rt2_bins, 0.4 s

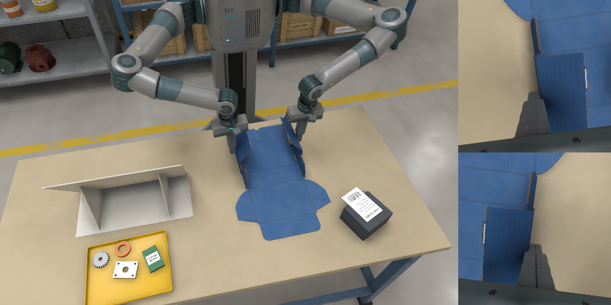R 557 -131 67, 0 5 -100, 1 -100 -5, 0. L 551 141 67, 0 -5 -100, 1 -100 5, 0. Base. Camera 1367 -257 1068, -62 9 -78, 18 98 -4

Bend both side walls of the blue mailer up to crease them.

0 128 80 135 141 127 128 245 127 176 134 117 127 128 255 128 128 128
